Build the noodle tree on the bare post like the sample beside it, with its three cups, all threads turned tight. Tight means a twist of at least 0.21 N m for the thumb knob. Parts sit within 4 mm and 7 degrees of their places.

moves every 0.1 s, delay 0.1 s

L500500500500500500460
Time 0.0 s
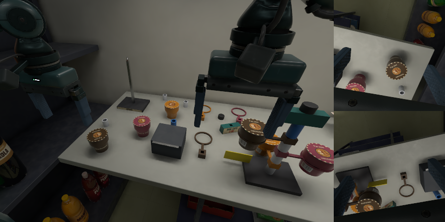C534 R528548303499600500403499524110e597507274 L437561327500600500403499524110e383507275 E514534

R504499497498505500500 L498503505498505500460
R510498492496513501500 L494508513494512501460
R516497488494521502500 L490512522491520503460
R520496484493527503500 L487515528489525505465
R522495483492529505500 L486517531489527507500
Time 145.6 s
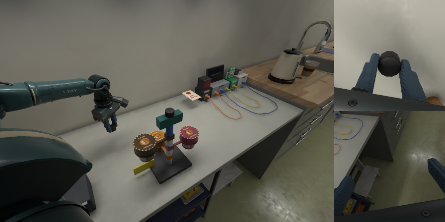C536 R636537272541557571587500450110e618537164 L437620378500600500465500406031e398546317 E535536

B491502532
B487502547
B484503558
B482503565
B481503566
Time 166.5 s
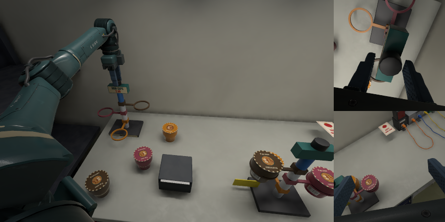C536 R636537272541557571587500450110e618537164 L444578408499600500493500600043e426543337 E535536

L500500500499467500500
hold
L500500500500498500500
hold
hold
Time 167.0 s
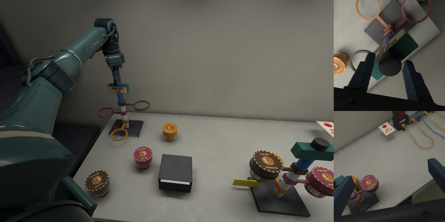C536 R636537272541557571587500450110e618537164 L444578408499600500454500589043e427543338 E535536

L500500500500500500460
L500500500500500500460
L500500500500500500460
L500500500500501500466
hold
hold
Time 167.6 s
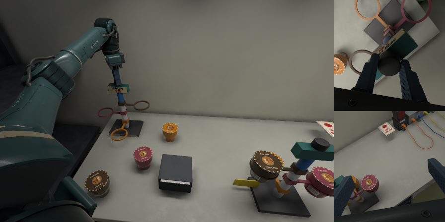C536 R636537272541557571587500450110e619537164 L444578408499600500454500589031e427543337 E535536

L500500499500504499500
L500500499500524500500
L500500499501546500500
L500500499501556500500
L500500499501558501500
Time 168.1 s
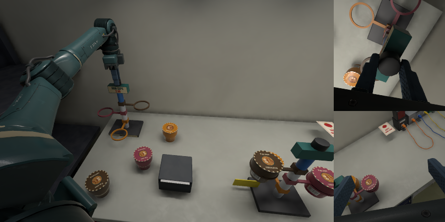C536 R636537272541557571587500450110e619537164 L444578408500600500499500600031e427543337 E535536

L500500499501558501500
L500500499501558500500
L500500499501557500500
L500500499502558500500
L500500499501559499500
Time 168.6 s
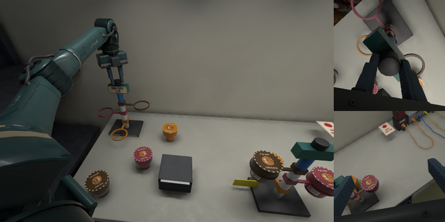C536 R636537272541557571587500450110e618537164 L444578408499600500588501548031e427542337 E535536

L500500499501559499500
L500500499501558500500
L500500499501558500500
L500500499501558500500
L500500500501558500500
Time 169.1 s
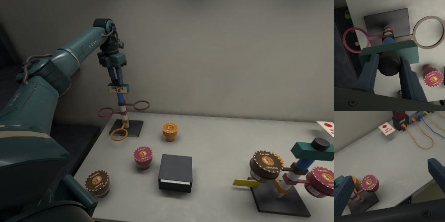C536 R636537272541557571587500450110e619537164 L444578408500600501582500443031e426542337 E535536

L500500500501558501500
L500500500501558501500
L500500500501557501500
L500500500502558500500
L500500500502558500500
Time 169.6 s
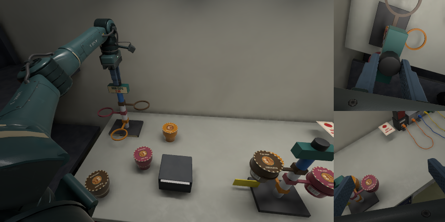C536 R636537272541557571587500450110e619537164 L443578408500600499488499401031e427541337 E535536

L501500500502558500500
L501500500501558500500
L501500500501558500500
L501500499501557500500
L501500499501553499500
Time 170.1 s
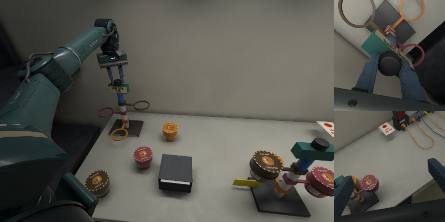C536 R636537272541557571587500450110e619537164 L444578408499600499406499466031e427540337 E535536

L501500499501533499500
hold
L501500499500502499500
hold
hold
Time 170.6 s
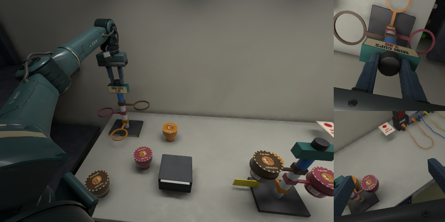C536 R636537272541557571587500450110e619537164 L443578408500600500400500506031e426540337 E535536

L501500499500499499511
hold
hold
hold
L500500501500496500500
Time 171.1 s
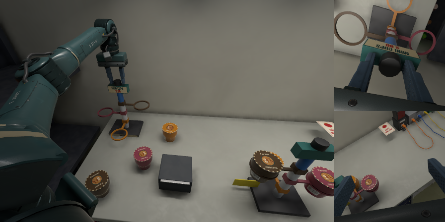C536 R636537272541557571587500450110e618537164 L444578408500600500400500506042e426540337 E535536

L500500501499476500500
L500500500499454500500
L499500500499445500500
L499500500499443500500
L500500500499442499500
